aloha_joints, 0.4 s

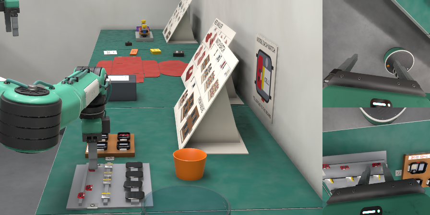R joints 79 73 -87 130 83 -86 -103, 425 -326 30, 0 0 -100, 34 94 0, 36. L joints 7 100 10 107 105 -103 19, 429 544 242, 0 0 -100, 0 -100 0, 110. Torso joints 528. Base. Camera 20 -1450 537, 45 84 -30, 88 -47 0
[0.119, 1.743, 0.180, 1.870, 1.829, -1.801, 0.335, 1.00, 1.386, 1.272, -1.518, 2.266, 1.446, -1.504, -1.801, 0.33, 0.528, 0.000, 0.000, 0.000]

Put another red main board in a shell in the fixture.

[0.117, 1.744, 0.181, 1.870, 1.830, -1.800, 0.335, 1.00, 1.359, 1.264, -1.531, 2.255, 1.418, -1.481, -1.800, 0.33, 0.528, 0.000, 0.000, 0.000]
